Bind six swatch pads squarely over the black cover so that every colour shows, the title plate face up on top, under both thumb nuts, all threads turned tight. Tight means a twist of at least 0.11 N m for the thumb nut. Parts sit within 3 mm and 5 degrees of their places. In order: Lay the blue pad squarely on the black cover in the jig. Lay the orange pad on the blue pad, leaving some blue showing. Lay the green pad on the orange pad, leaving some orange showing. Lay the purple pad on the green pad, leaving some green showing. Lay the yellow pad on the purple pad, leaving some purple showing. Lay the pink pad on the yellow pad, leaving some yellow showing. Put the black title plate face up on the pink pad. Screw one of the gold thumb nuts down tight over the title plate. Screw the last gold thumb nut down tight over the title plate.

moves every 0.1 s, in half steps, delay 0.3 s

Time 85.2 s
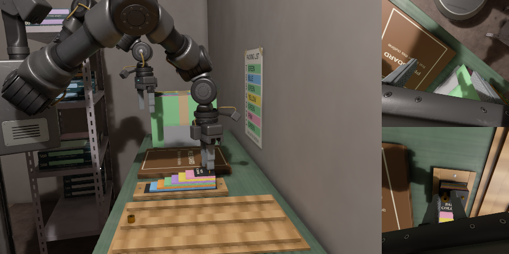C510 R507566458500600500543500410022e468461423 L456536544500600500457500591110e401438574

R502500499500380500500e501502497
R500500500500380500500
R500500500500380500500e500500500
R500498500500380500500e500502500
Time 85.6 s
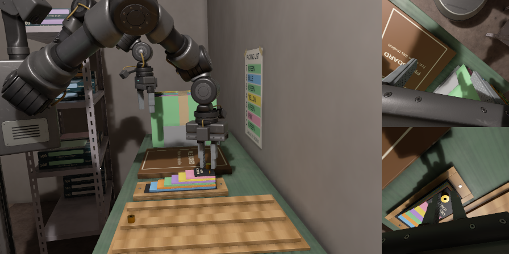C510 R508566458500600500596500472022e468461423 L456536544500600500457500591110e401438574

R500498500500390500500
R500500500500404500500
R501500502498440501500
R499500503498476501500
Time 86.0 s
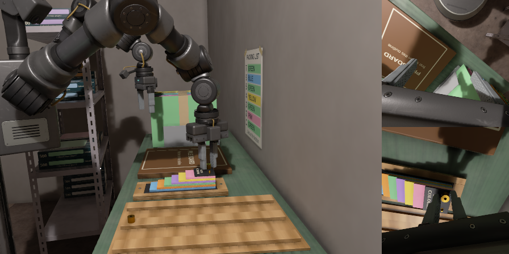C510 R508566458500600500586500552022e468461423 L456536544500600500457500591110e401438574

R500498500500496500500
R499500498500500500478
hold
hold
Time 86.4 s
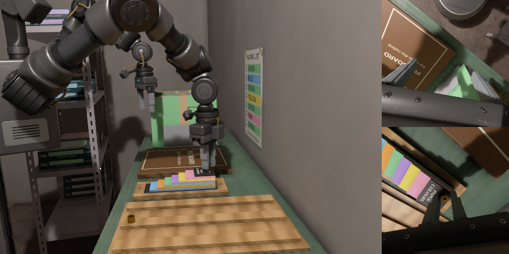C510 R508566458500600499562500579022e468459425 L456536544500600500457500591110e401438574

hold
hold
hold
R498500501500516500500
R498500501500538500500
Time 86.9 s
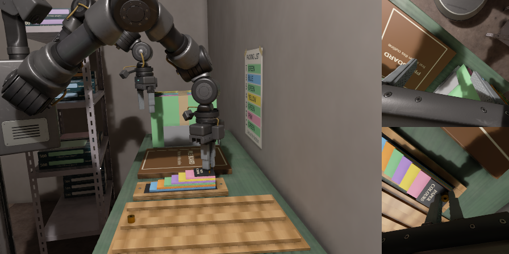C510 R508566458500600500562500578015e468459425 L456536544500600500457500591110e401438574

R498500501500572500500e503516484
R498500501500600500500
R500500500502616499500
R500500500502620499500
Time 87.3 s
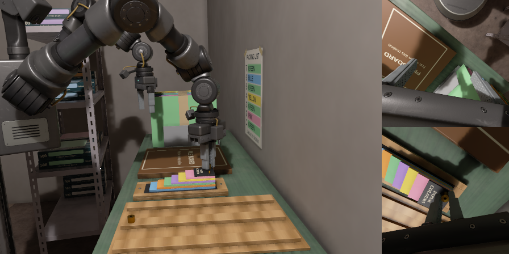C510 R508566458500600499575500566015e468460425 L456536544500600500457500591110e401438574

R501500502500620500500
R501500502500622500500
R501500502499620498500e505520484
R499500503499620498500
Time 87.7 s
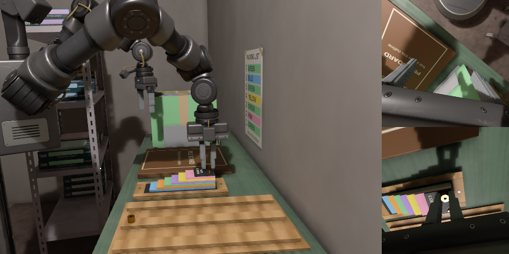C510 R507566458500600500600500493015e469463421 L456536544500600500457500591110e401438574

R498500501500620500500
R500500500502620499500
R501500502500620500500
R501500502500622500500e503518490
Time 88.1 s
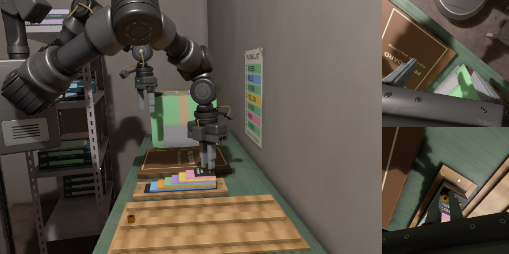C510 R507566458500600499562500421015e470467419 L456536544500600500457500591110e402437574

R501500502500620500500
R500500500499620498500
R500500500500620500500
R500500500500620500500
